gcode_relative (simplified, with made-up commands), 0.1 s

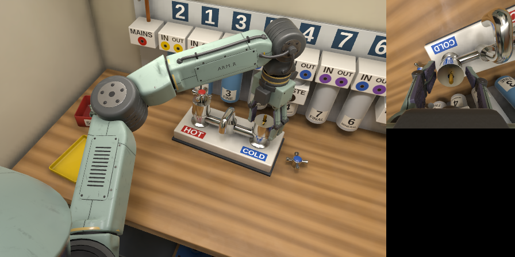R 761 -179 110, 0 0 -100, 47 88 0, 66. Camera 154 -194 689, 65 23 -72, 34 -94 1

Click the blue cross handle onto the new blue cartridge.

G91 G1 X0.0 Y0.0 Z9.1
